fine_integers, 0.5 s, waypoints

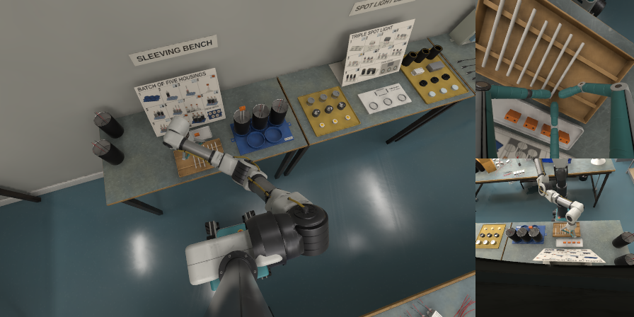R 570 121 6, 0 0 -100, -4 100 0, 17, tips 0 -15 167, 12 8 167, -13 7 167. Base. Camera 36 -15 1158, 35 -9 -93, -24 -97 0
57026,12124,566,584,-31369,40,1672,0,-1463,16748,1249,758,16724,-1327,709,16721,0,0,0

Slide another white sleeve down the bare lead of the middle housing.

57070,11974,-883,591,-31396,23,1659,0,-1467,16743,1178,717,16750,-1331,703,16713,-4,-3,-1
